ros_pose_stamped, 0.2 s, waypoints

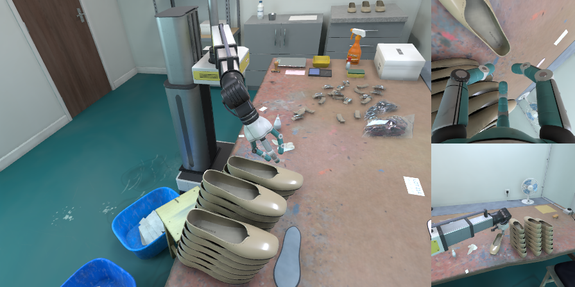R 421 -621 157, 53 -7 -84, 84 -10 54, 35, tips 0 -26 147, 22 13 147, -22 13 147. Camera 499 -1294 728, -31 73 -60, 94 32 -9
pose: {position: {x: 0.4208, y: -0.6209, z: 0.1567}, orientation: {x: 0.719, y: 0.636, z: 0.183, w: 0.211}}
gripper: {position: 0.0354}
thumb: {thumb_x: 0.0000, thumb_y: -0.0259, thumb_z: 0.1468}
index: {index_x: 0.0223, index_y: 0.0128, index_z: 0.1467}
middle: {middle_x: -0.0219, middle_y: 0.0128, middle_z: 0.1469}

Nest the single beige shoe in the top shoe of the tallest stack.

pose: {position: {x: 0.4209, y: -0.6209, z: 0.1285}, orientation: {x: 0.719, y: 0.637, z: 0.183, w: 0.211}}
gripper: {position: 0.0355}
thumb: {thumb_x: 0.0000, thumb_y: -0.0265, thumb_z: 0.1471}
index: {index_x: 0.0226, index_y: 0.0130, index_z: 0.1468}
middle: {middle_x: -0.0222, middle_y: 0.0130, middle_z: 0.1470}
